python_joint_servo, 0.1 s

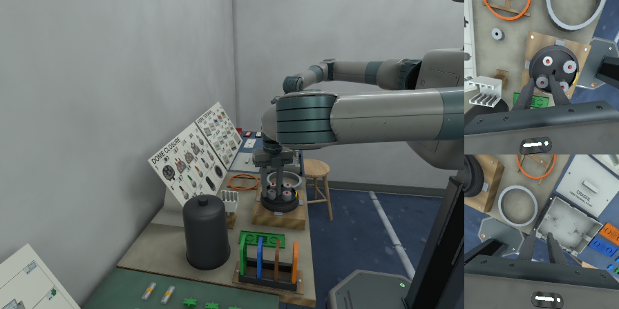R joints 89 59 -94 122 -94 86 44, 505 -303 168, 0 0 -100, 34 -94 0, 30. L joints 92 19 -109 102 -92 72 -167, 564 35 104, 0 0 -100, -94 -35 0, 40. Torso joints 748. Base. Camera 522 797 601, 21 -89 -41, -98 -21 -4
right.servo_j([1.552, 1.023, -1.649, 2.131, -1.636, 1.493, 0.767])
right.gripper.move(0.030)
left.servo_j([1.610, 0.332, -1.894, 1.774, -1.603, 1.256, -2.916])
left.gripper.move(0.040)
torso.move(0.748)
base.move(0.000, 0.000, 0.000)

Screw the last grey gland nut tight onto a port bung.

left.servo_j([1.619, 0.333, -1.888, 1.779, -1.593, 1.264, -2.907])
